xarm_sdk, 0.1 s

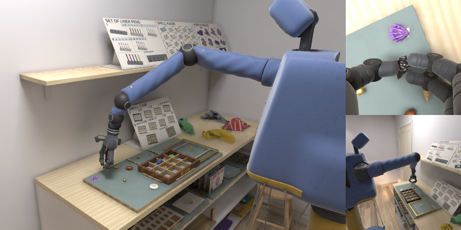R 880 184 74, 11 23 -97, 84 -54 -3, 10, tips 0 -18 159, 15 15 160, -15 14 160. Base. Camera -80 1105 772, 50 -81 -30, -85 -53 3
arm.set_servo_cartesian([880.3, 184.3, 74.4, -178.2, -14.4, 56.5])
arm.set_gripper_position(56)
arm.move_thumb(0.0, -18.0, 158.6)
arm.move_index(15.2, 14.7, 159.6)
arm.move_middle(-15.2, 14.3, 160.2)
base.move(0.0, 0.0, 0.0)

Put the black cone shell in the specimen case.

arm.set_servo_cartesian([855.7, 165.2, 95.7, -178.8, -14.2, 41.8])
arm.set_gripper_position(0)
arm.move_thumb(0.0, -15.7, 156.8)
arm.move_index(15.2, 13.4, 159.0)
arm.move_middle(-15.2, 12.0, 158.8)
